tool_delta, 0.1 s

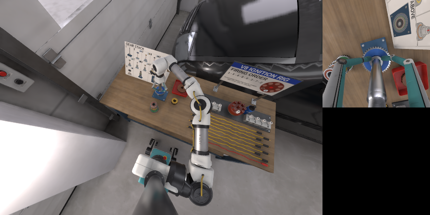R -11 828 487, 0 100 0, 92 0 39, 34, tips 0 -23 199, 21 12 199, -20 12 199. Camera 925, 0 93 36, 100 0 0

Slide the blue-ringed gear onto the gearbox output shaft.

R499500516500500500485t500508498i488494496m511494496
